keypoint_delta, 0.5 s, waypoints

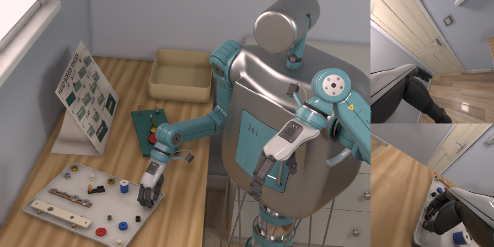R -54 1167 1305, 0 100 -1, -59 0 -81, 24, tips 15 27 124, 24 66 125, 6 66 126. L 215 684 839, 0 100 0, 76 0 65, 96, tips 15 12 123, 21 -106 124, 4 -106 125. Base. Camera 1188, 3 55 83, 100 -5 0

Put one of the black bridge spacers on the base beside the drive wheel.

R500501500492499490506499510t500506500i500493500m500493500 L500500500
